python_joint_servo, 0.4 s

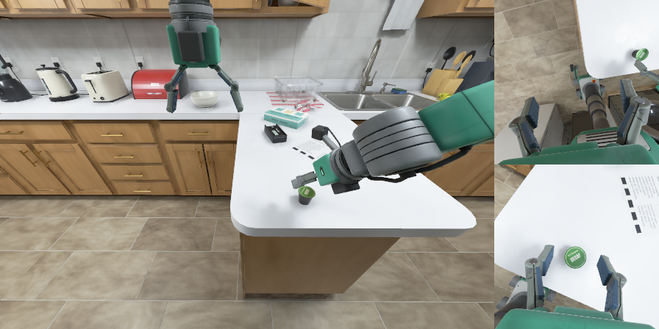R joints 138 37 50 137 71 54 -89, 441 -176 82, 56 13 -82, 22 -98 0, 72. L joints 153 3 42 83 -20 -78 42, 469 70 257, 0 0 -100, 0 -100 0, 116. Torso joints 265. Base. Head -2 36. Camera 130 -4 370, 80 -2 -60, -3 -100 0
right.servo_j([2.417, 0.654, 0.867, 2.400, 1.247, 0.935, -1.552])
right.gripper.move(0.072)
left.servo_j([2.667, 0.052, 0.727, 1.454, -0.355, -1.363, 0.731])
left.gripper.move(0.116)
torso.move(0.265)
base.move(0.000, 0.000, 0.000)
head.move(-0.028, 0.635)

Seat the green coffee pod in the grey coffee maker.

right.servo_j([2.349, 0.647, 0.854, 2.392, 1.158, 0.938, -1.509])
left.servo_j([2.668, 0.052, 0.728, 1.452, -0.354, -1.366, 0.731])
torso.move(0.264)
